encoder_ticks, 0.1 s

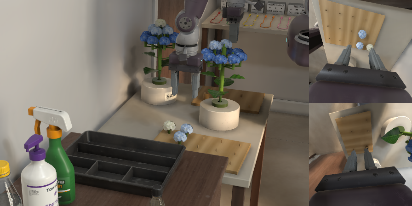R joints 4 12 36 113 0 21 -4, 357 -210 979, -1 0 -100, 0 100 0, 25. L joints 5 32 35 92 1 21 -99, 431 220 906, -1 -1 -100, 100 -5 -1, 54. Torso joints 784. Base. Camera 88 1640 1446, 28 -89 -37, -95 -30 2
2095,2180,2452,3331,2047,2282,2000,25,2106,2417,2442,3098,2064,2290,921,54,784,0,0,2048

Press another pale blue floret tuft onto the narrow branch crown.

2094,2180,2452,3330,2046,2283,2002,25,2133,2524,2462,3026,2056,2225,889,54,784,0,0,2048
